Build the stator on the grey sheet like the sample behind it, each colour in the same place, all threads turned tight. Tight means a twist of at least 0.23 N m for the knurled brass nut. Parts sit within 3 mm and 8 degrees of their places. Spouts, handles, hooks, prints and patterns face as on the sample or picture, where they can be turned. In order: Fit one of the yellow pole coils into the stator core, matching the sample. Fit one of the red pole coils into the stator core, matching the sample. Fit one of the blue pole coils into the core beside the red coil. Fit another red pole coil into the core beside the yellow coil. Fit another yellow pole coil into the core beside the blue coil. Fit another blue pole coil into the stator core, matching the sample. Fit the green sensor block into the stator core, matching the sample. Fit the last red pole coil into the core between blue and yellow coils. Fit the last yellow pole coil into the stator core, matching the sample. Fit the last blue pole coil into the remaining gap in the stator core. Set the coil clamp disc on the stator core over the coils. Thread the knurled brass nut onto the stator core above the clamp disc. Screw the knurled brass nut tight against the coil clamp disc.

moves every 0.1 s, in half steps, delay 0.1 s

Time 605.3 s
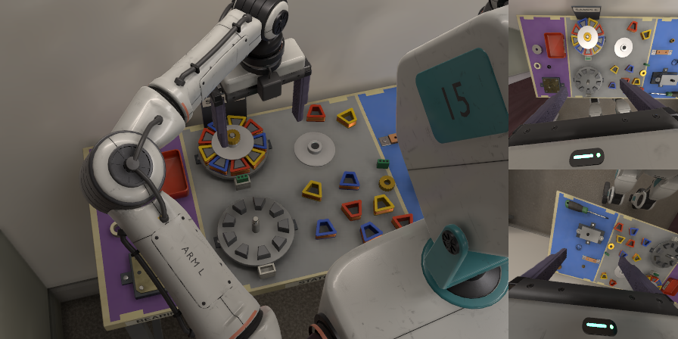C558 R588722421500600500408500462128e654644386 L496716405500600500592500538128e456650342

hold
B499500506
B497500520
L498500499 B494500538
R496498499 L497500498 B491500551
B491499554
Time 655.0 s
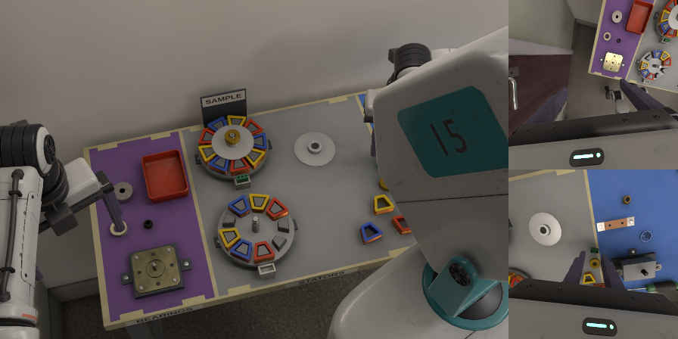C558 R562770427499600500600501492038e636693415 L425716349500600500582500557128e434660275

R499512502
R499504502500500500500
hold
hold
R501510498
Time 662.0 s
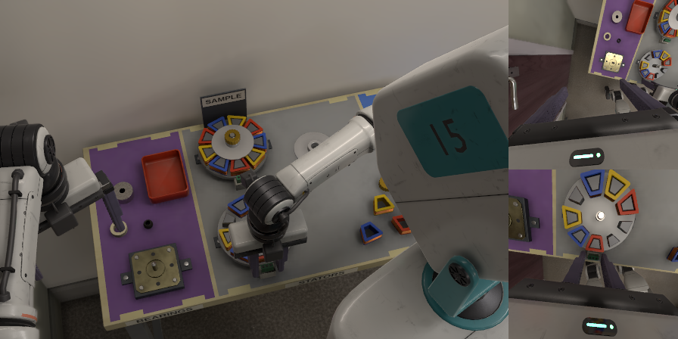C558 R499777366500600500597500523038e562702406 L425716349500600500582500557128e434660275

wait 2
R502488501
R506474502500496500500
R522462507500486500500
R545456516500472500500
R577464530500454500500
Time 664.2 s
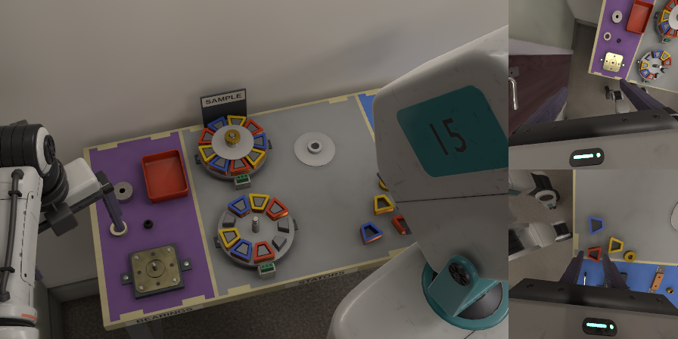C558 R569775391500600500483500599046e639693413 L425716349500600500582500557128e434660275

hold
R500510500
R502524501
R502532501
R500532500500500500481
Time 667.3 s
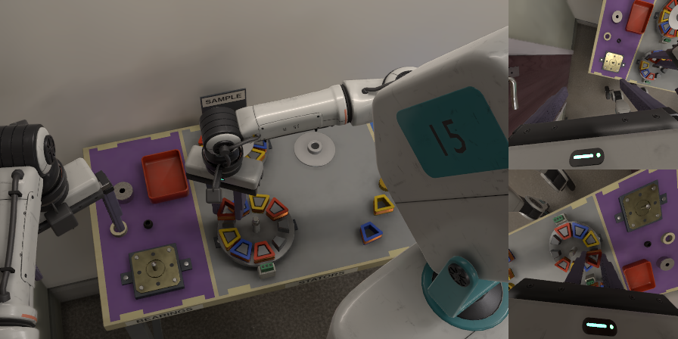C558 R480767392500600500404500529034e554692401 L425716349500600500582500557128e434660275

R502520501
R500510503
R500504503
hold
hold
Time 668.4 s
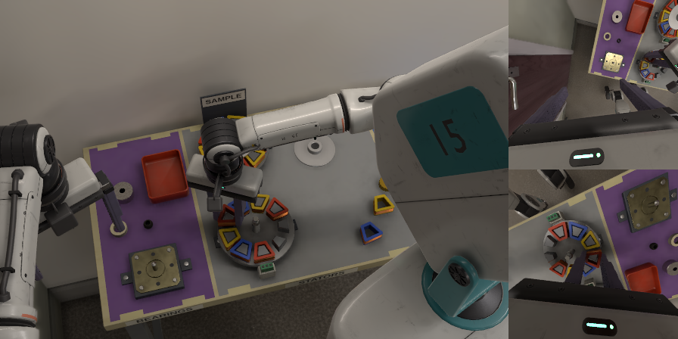C558 R480774392500600500404500529034e554696400 L425716349500600500582500557128e434660275

R500520500502500501515
R500512500
hold
hold
hold
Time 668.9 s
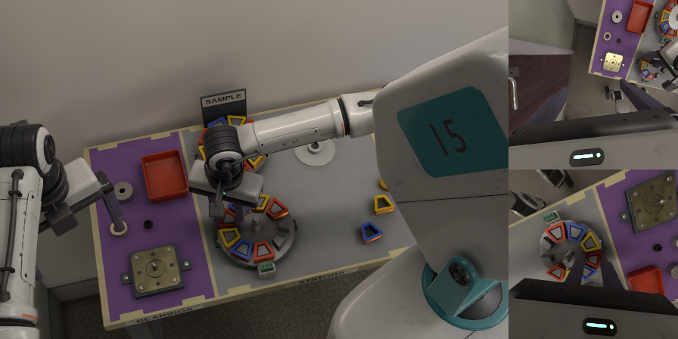C558 R480778392500600500404500529044e554698400 L425716349500600500582500557128e434660275

hold
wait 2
R500488500
R500470500
R502450501
R504440501498502499500
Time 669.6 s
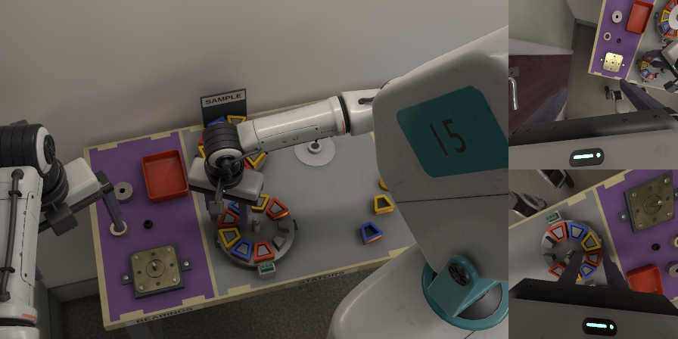C558 R480775392500600501404500529049e554696400 L425716349500600500582500557128e434660275

R525448504498510499500
R551464508500520500500
R588482513500532500500
R615496516498544499500
R628500519498550499500
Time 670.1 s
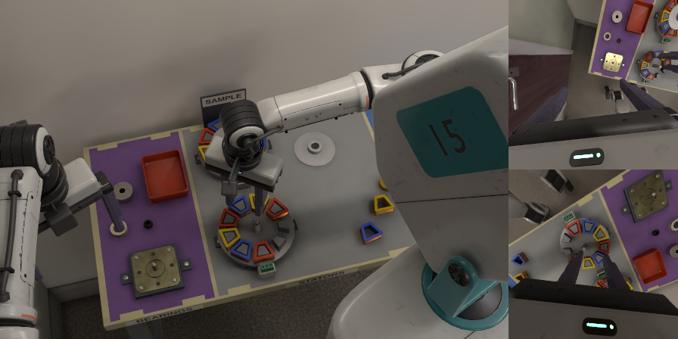C558 R488763393500600501408499539049e565690409 L425716349500600500582500557128e434660275

R633500520498552499500
R636502519498552499500
R637502520498552499500e632492524
R637508520500552497500
R633516520500550497500
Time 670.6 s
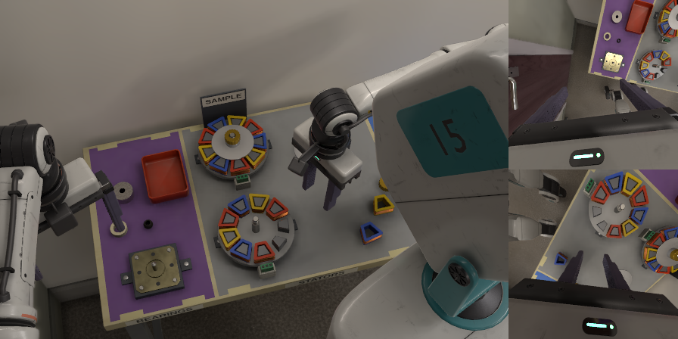C558 R528763399499600500440499580049e600688421 L425716349500600500582500557128e434660275

R620532517498546499500
R602544514497540498500
R568546509498526496500
R534538505500512497500
R513526502501504498500
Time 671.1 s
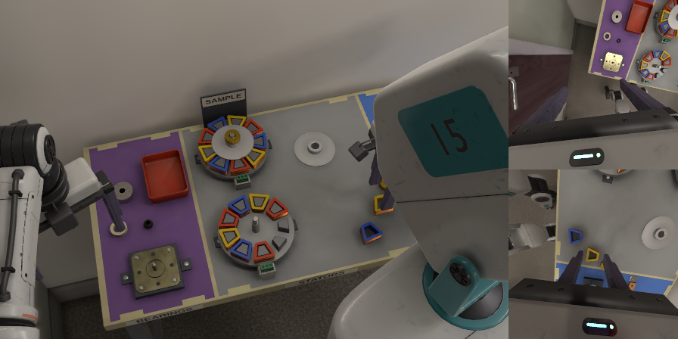C558 R557771403499600500475500597049e630692417 L426716349500600500582500557128e434660275

R502512501
R500504500
hold
hold
hold
R500512500
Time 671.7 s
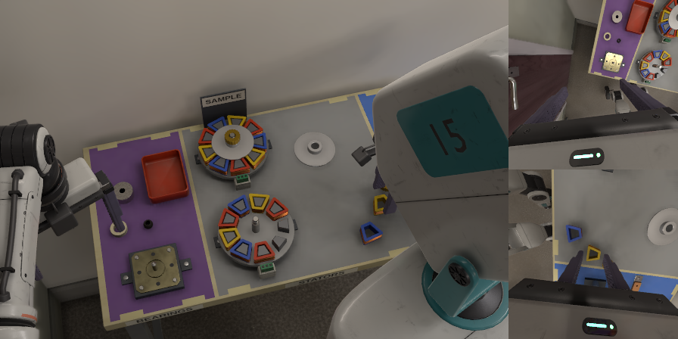C558 R559775403500600500477500597049e632693416 L425716349500600500582500557128e434660275

R502524501
R502532501
R501534498500500500478
R500522500
R500508500
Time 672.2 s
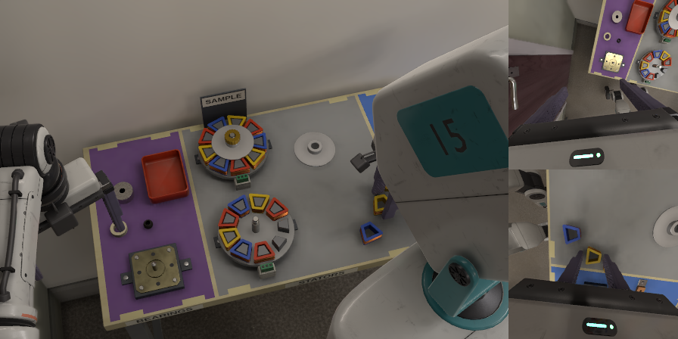C558 R559782403500600500477500597049e631696416 L425716349500600500582500557128e434660275

R500502500
hold
hold
R500502500500500500492
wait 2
R500490500e502490501
R498476499e503480502
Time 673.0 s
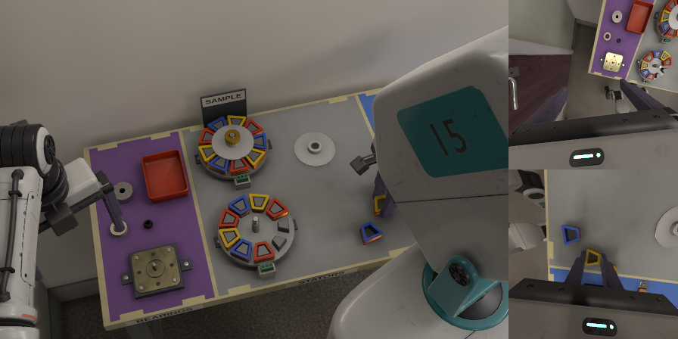C558 R559782403500600500477500597034e631696416 L425716349500600500582500557128e434660275

R492458497500496500500e498478503
R482450491500492500500
R454460481498484499500
R426476469498474499500
R401490458500464500500
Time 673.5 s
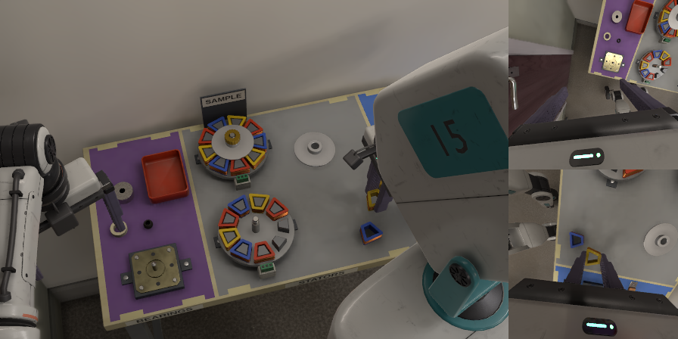C558 R552772400500600500468500595034e626692418 L426716349500600500582500557128e434660275

R388496453502460501500
R384500451500458503500
R384500451499458502500
R386500452499458502500e381500476
R392500454500462503500
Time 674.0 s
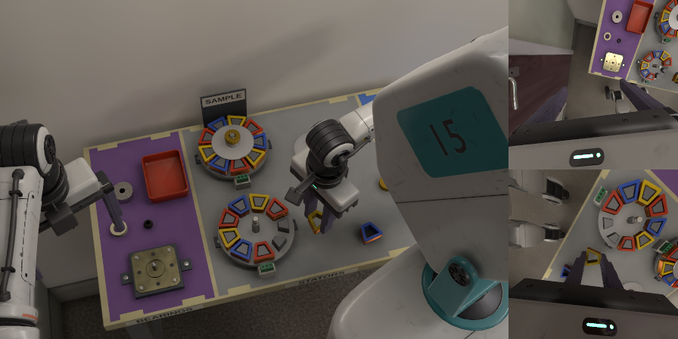C558 R524771389501600500437501578034e591693419 L425716349500600500582500557128e434660275

R416500465500470503500
R444500475500480503500
R471500488500490503500
R490500497
R499500502500498500500
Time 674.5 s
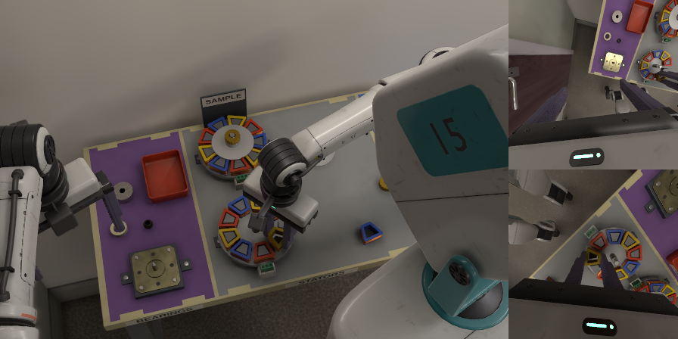C558 R504771380500600500420500560034e571694412 L425716349500600500582500557128e434660275

hold
hold
R502506501
R503512502
R503518502
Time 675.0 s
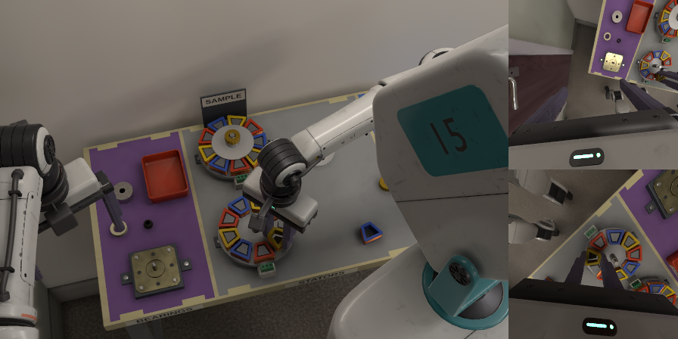C558 R504772380500600500420500559034e571694412 L425716349500600500582500557128e434660275

R502520501
R500520500
R500520500500500500515
R500512500
R500504500
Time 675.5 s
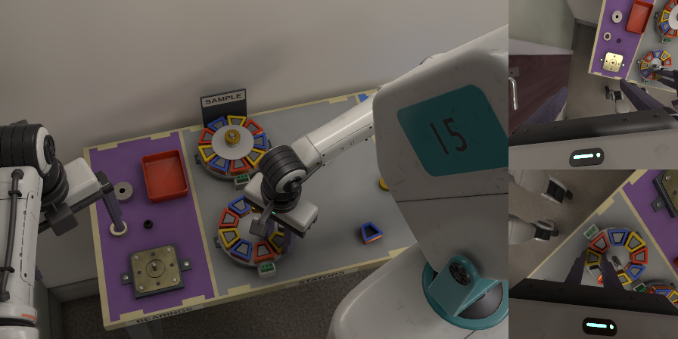C558 R504778380500600500420500560034e571697412 L425716349500600500582500557128e434660275

hold
hold
hold
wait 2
R502488501
R506476502500502500500
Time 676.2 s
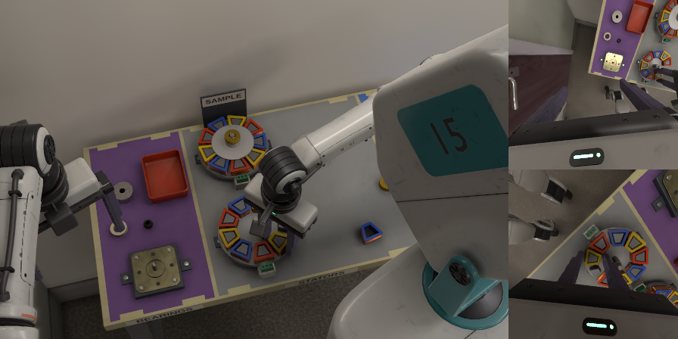C558 R504778380500600500420500559049e571697412 L425716349500600500582500557128e434660275

R525462504500508500500
R548454506500514500500
R580462513500524500500
R608478519500534500500
R623492520500538500500
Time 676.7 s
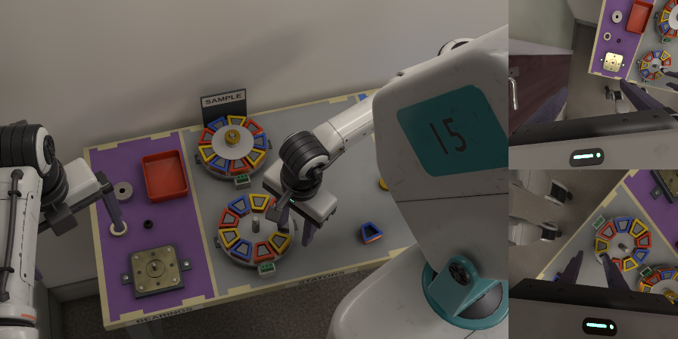C558 R515768382500600500427500568049e582692417 L425716349500600500582500557128e434660275

R624504518498538499500
R612518517500536497500
R595528514500530497500
R563532510500518497500e561508496
R532530504500510497500
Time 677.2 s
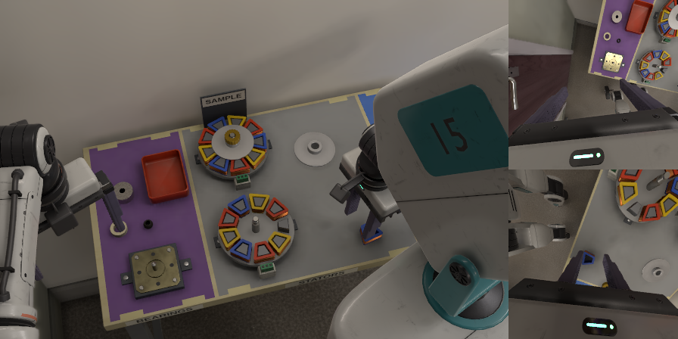C558 R546770387499600500454499589049e613693420 L425716349500600500582500557128e434660275

R512520501
R503510502
R500504500500500500500
hold
hold
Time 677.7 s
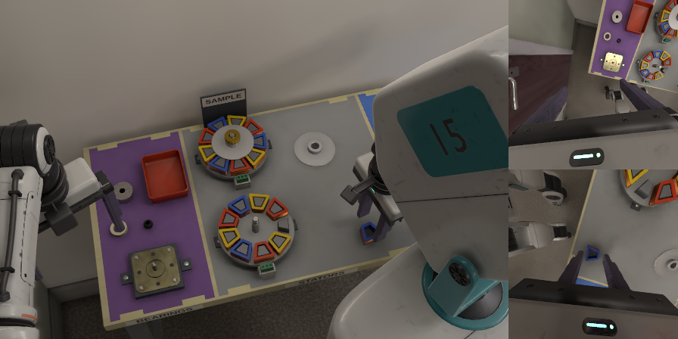C558 R550775387500600500458500591049e617694420 L425716349500600500582500557128e434660275

hold
R502512501
R502524501
R502532501
R500534500500500500478
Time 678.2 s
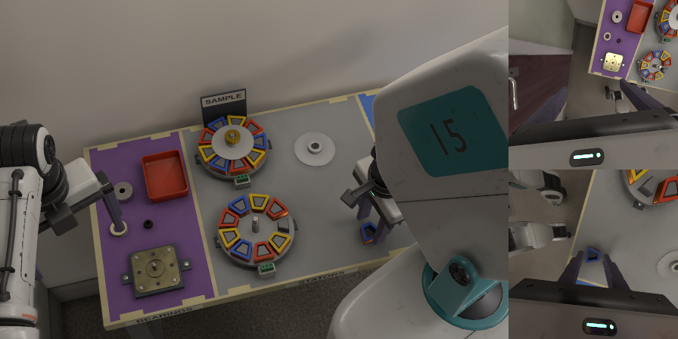C558 R551779387500600500458500591049e617695420 L425716349500600500582500557128e434660275

R500522500
R500508500
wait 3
R500502500500500500492
hold
hold
R500490500
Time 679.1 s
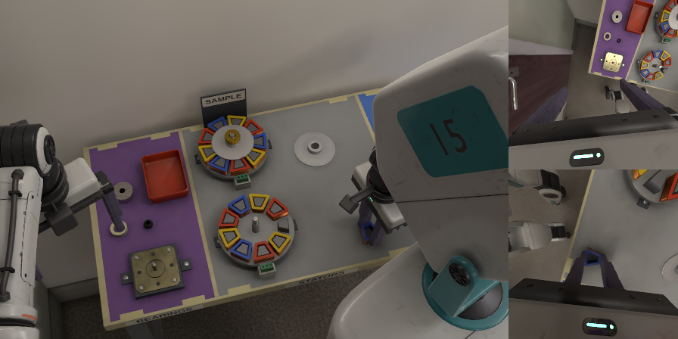C558 R551783387500600500458500591034e617698419 L425716349500600500582500557128e434660275

R498476499500498500500
R493458500500494500500
R482450501500486500500
R450460503500462500500
R419476504500438500500e421482506
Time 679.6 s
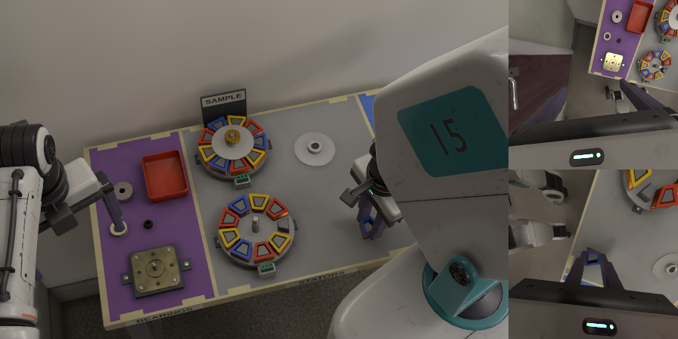C558 R550776387500600500454500589034e616694420 L425716349500600500582500557128e434660275

R396490505500422500500e400488500
R385496504500412500500e392494491
R382498504500408503500e393496482
R388500503500412503500
R412500504500432503500
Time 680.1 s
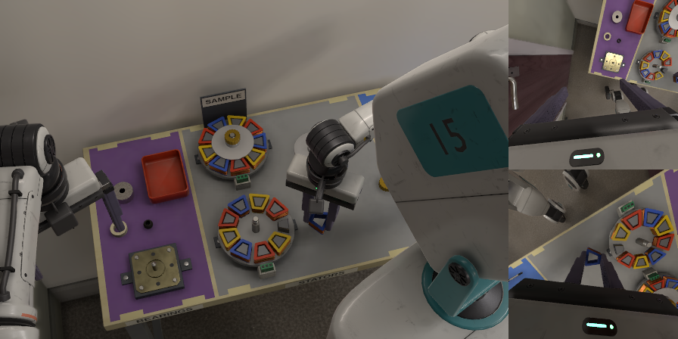C558 R524771388501600500409501541034e588691419 L425716349500600500582500557128e434660275

R440500503500454503500
R470502503502474501500
R490500503
R499500502
hold
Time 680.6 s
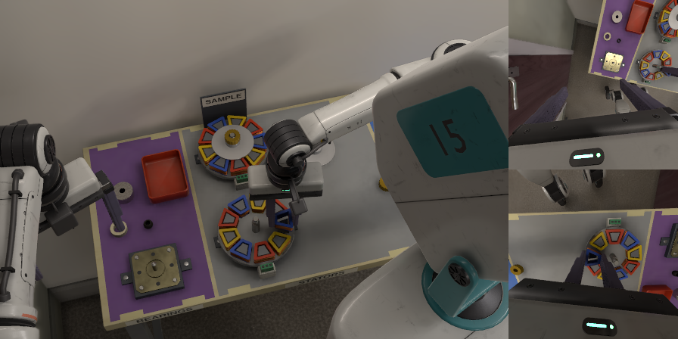C558 R507771389500600500400500494034e576692415 L425716349500600500582500557128e434660275

R500500500
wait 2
R503506500
R503512500
R502518501
R500522500
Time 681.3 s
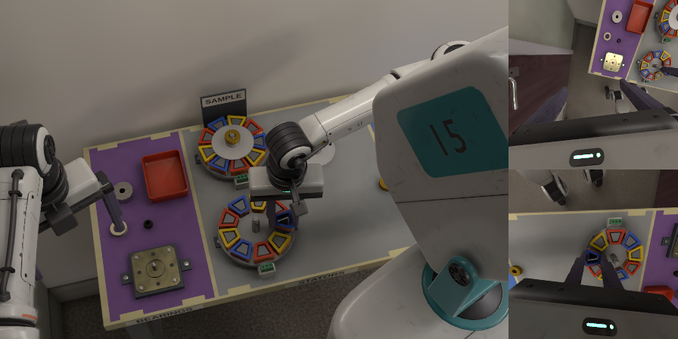C558 R507773389500600500400500495034e576692415 L425716349500600500582500557128e434660275

R500522500
R500520500499498502515
R500512500
R500504500500500500500
hold
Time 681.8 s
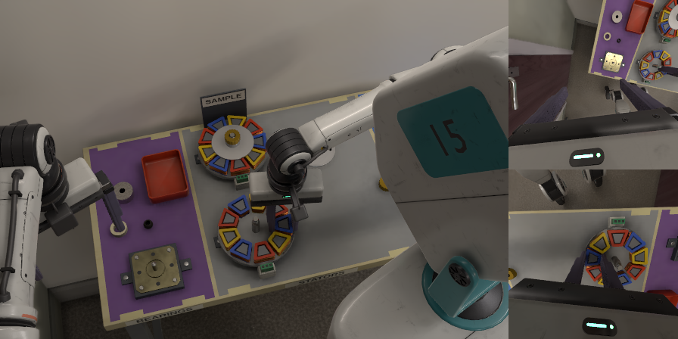C558 R507778389500600500400500494040e576695414 L425716349500600500582500557128e434660275

hold
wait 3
R500490500
R502478501
R504468508
R507464520500496500500
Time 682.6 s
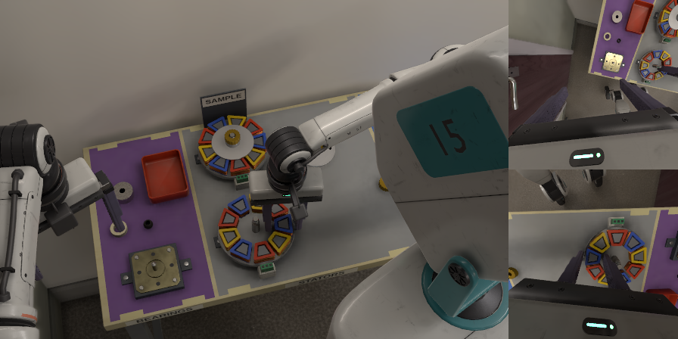C558 R507776389500600500400500494049e577694415 L425716349500600500582500557128e434660275

R517474548500490500500
R528488579500486500500
R538496603500482500500
R544500615500478500497
R544500621500476500500
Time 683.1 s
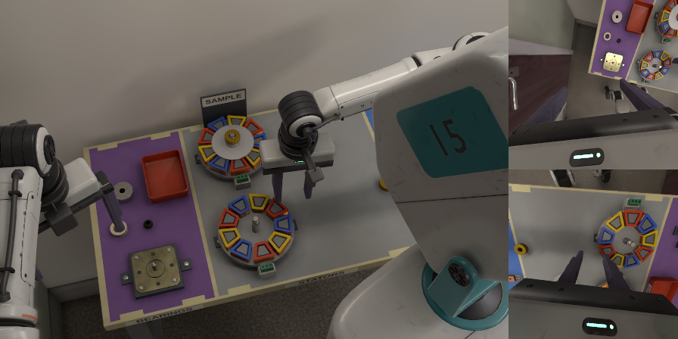C558 R512770403500600500401500486049e587691418 L425716349500600500582500557128e434660275

R544504621501478498500
R541512608503480500500
R533520590503482500500
R521522558503488500500
R510522530501494498500
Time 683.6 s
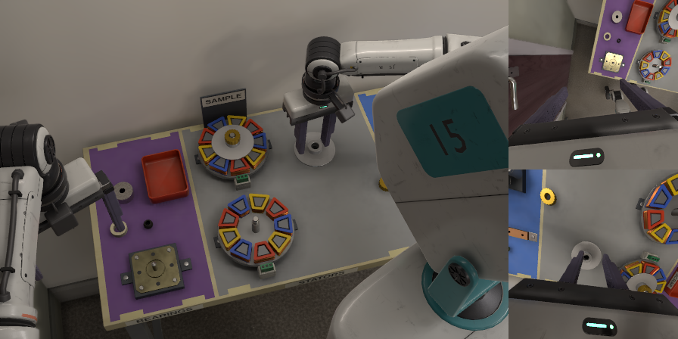C558 R525772436500600499407499464046e597692420 L425716349500600500582500557128e434660275

R504518511
R500510503502500501500
hold
hold
hold
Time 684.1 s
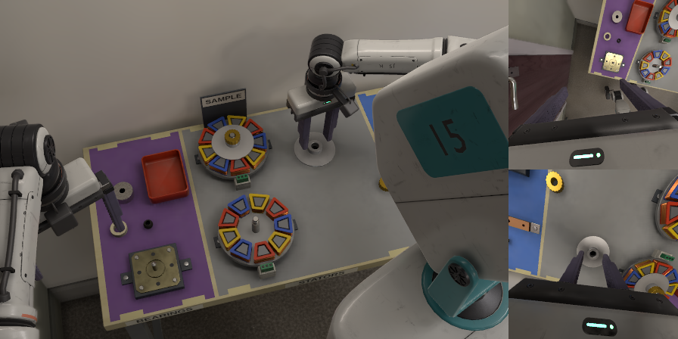C558 R526776440500600500407500462046e597694420 L425716349500600500582500557128e434660275

R500510500
R500520500
R500528500
R500530500500500500478
R500520500
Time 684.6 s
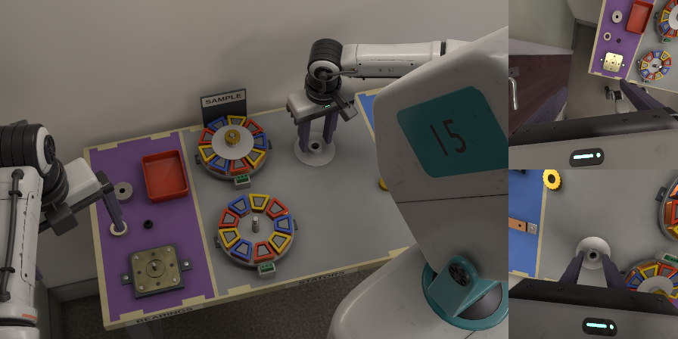C558 R526780440500600500407500462046e597696420 L425716349500600500582500557128e434660275

R500508500
hold
R500502500
hold
hold
R500502500500500500492
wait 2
R498486499
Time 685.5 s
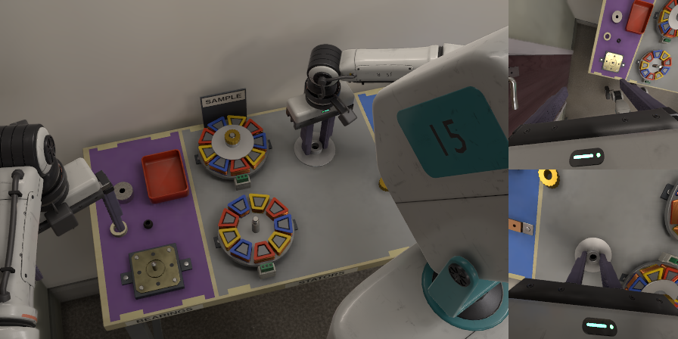C558 R526783440500600500407500462031e596697420 L425716349500600500582500557128e434660275

R496466495
R487438480
R476420462e489456502
R461426438
R447444418
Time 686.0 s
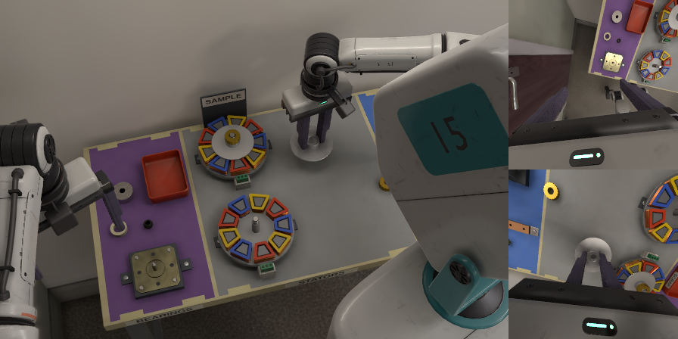C558 R522768434500600500407500462031e596691420 L425716349500600500582500557128e434659275

R441468406
R439484402
R437494400
R436498402
R439500404
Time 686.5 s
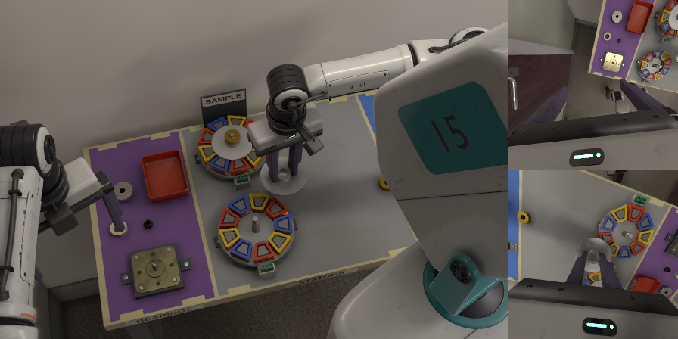C558 R505762408500600500407500462031e582687417 L425716349500600500582500557128e434659275

R444500411
R457502430
R470504453
R484508475
R493508492
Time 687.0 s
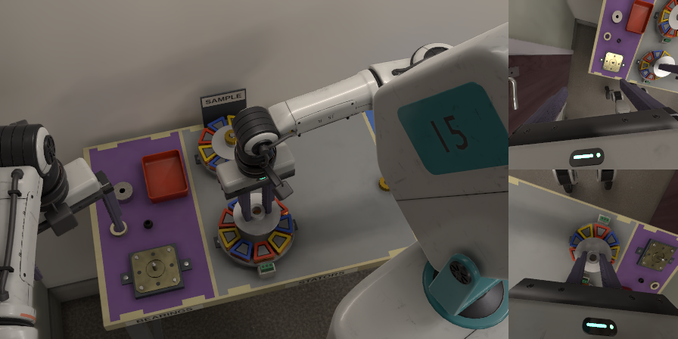C558 R494763389500600500407500462031e566688409 L425716349500600500582500557128e434659275

R498506499
hold
hold
R502500501
hold
hold
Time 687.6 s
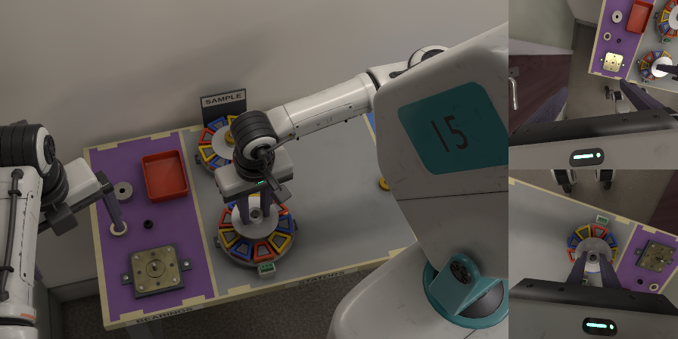C558 R493764388500600500407500462031e565689409 L425716349500600500582500557128e434659275

R500506500
R502512501
R502518501
R502522501
R500522500
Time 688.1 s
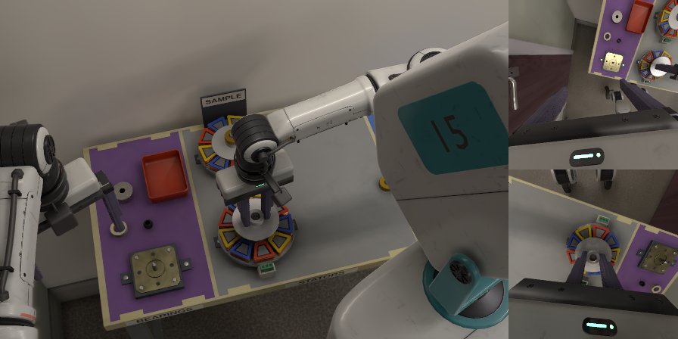C558 R493767388500600500407500462031e565690409 L425716349500600500582500557128e434659275

R500520500
R500520500
R500520500500500500515
R500512500
R500504500
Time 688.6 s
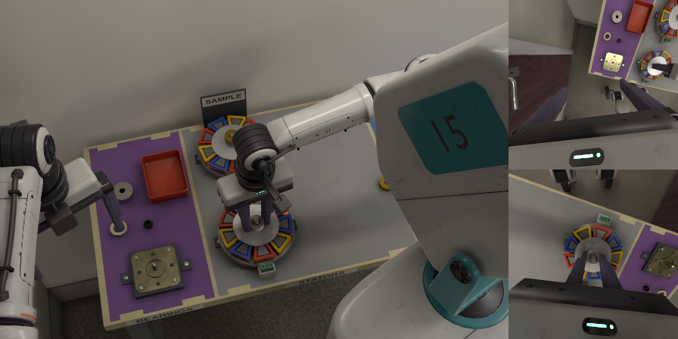C558 R493773388500600500407500462031e565693409 L425716349500600500582500557128e434659275

hold
hold
hold
R500490500
R502476501
R508462503
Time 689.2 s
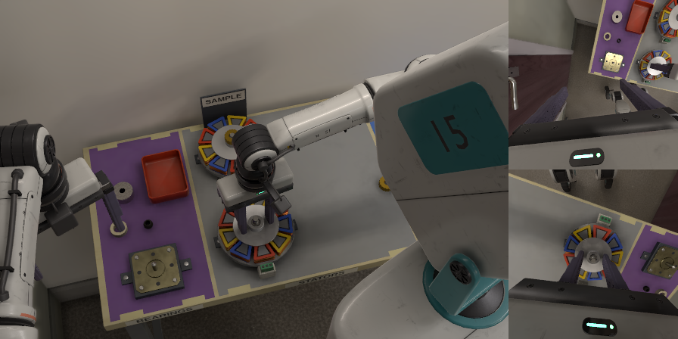C558 R493773388500600500407500462046e565693409 L425716349500600500582500557128e434659275

R518456509
R547466520
R577480530
R600492540
R612498547
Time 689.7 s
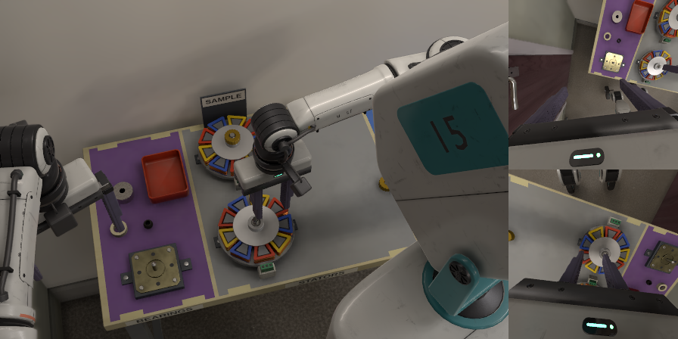C558 R504764393499600500407500462046e575688414 L425716349500600500582500557128e434659275

R618502549
R621502548
R621502548
R621502548
R617508548
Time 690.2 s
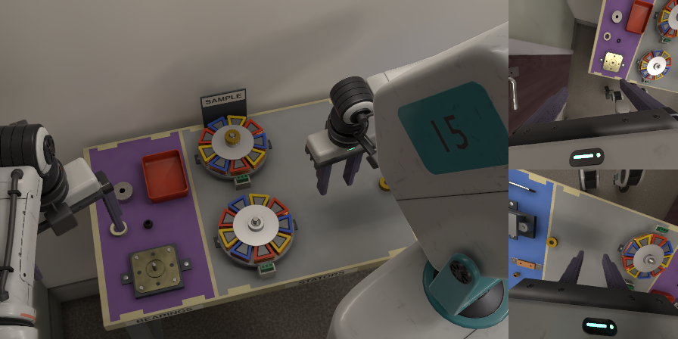C558 R536763406499600500407499462046e610688421 L425716349500600500582500557128e434659275

R609518544e611496476
R585534534
R558546523
R530548513
R511540506
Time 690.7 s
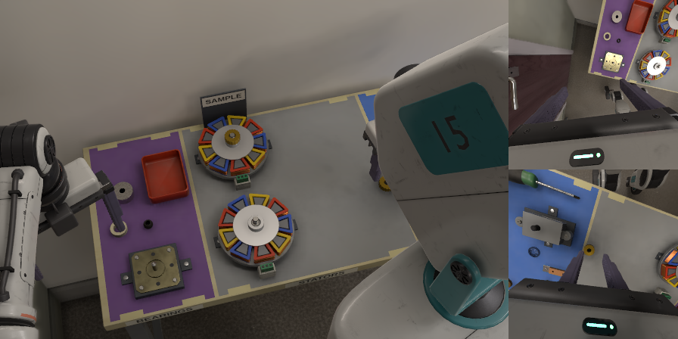C558 R562770416499600500407499462046e636689415 L426716349500600500582500557128e434659275

R502526501
R500514500
hold
hold
hold
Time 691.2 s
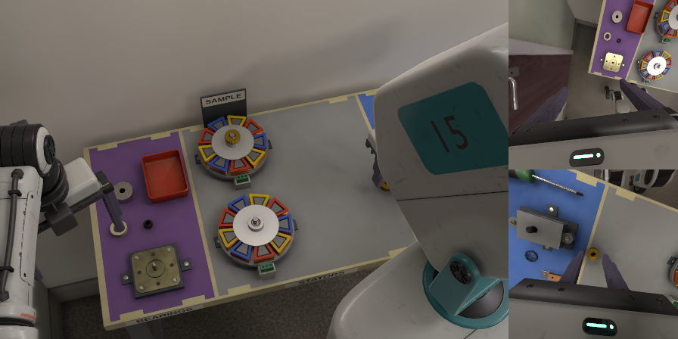C558 R563777416500600500407500462046e636691414 L425716349500600500582500557128e434659275

R500510500
R500522500
R500530500
R500530500500500500480
R500520500
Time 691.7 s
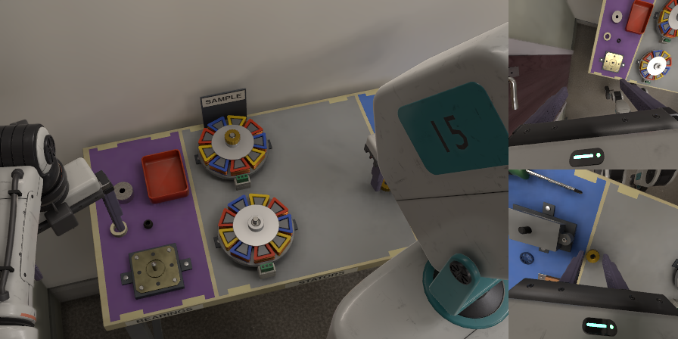C558 R563782416500600500407500462046e635693415 L425716349500600500582500557128e434659275

R500508500
R500502500
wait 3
R500500500500500500492
hold
hold
R500484500
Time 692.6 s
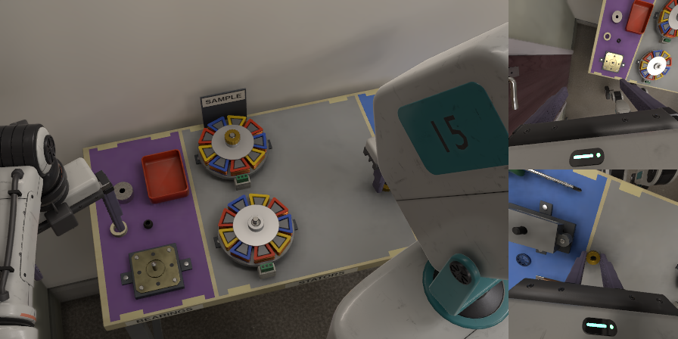C558 R563784416500600500407500462033e635694415 L425716349500600500582500557128e434659275

R495466496500498500500
R479440492500490500500
R458424483500480500500
R429428472500466500500
R408444463500456500500e405474526
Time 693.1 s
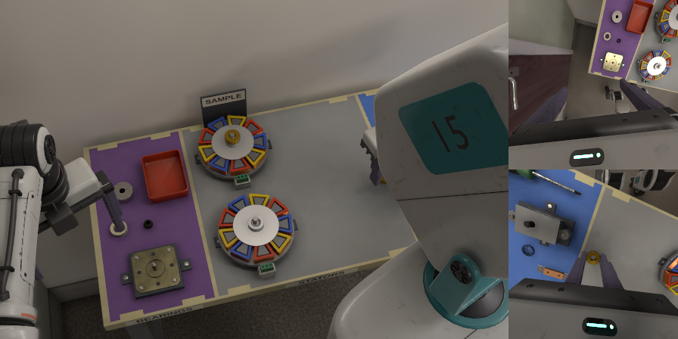C558 R558772414499600500411500455033e632690416 L426716349500600500582500557128e434659275

R396466459500450500500
R391484456500448500500
R389496454500448500500
R391500456499450502500
R391500456500450503500
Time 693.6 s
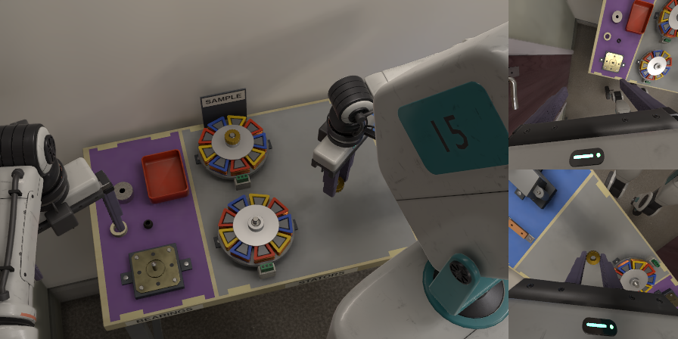C558 R530763403501600500441500419033e602687421 L425716349500600500582500557128e434659275

R390500457500448503500
R392500457500448503500
R400500460500452503500
R423502470502464501500
R447504480502476501500
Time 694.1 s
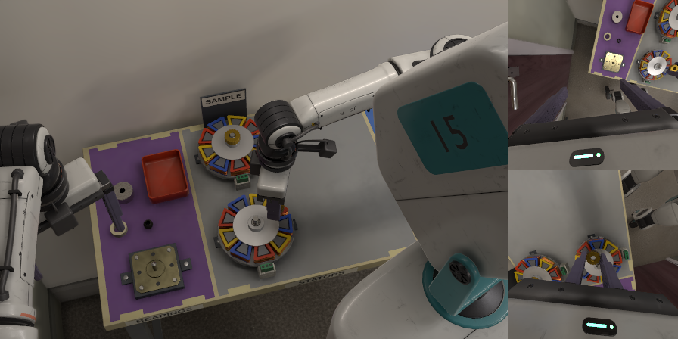C558 R500763391501600499486500401033e572688413 L425716349500600500582500557128e434659275

R472508491500488503500
R488510499500496503500
R499506502
R502502501
R502502501
